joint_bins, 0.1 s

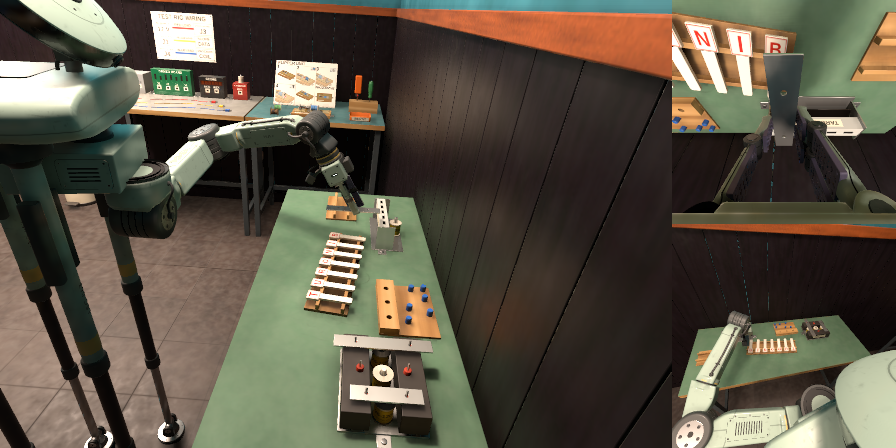R joints -79 97 70 114 -91 -79 -27, 738 128 121, 49 -9 -87, 19 98 0, 27. Torso joints 617. Base. Camera 511 -833 607, 16 86 -49, 99 -15 6

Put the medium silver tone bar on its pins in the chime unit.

136 132 129 133 130 128 115 2 127 128 128 128
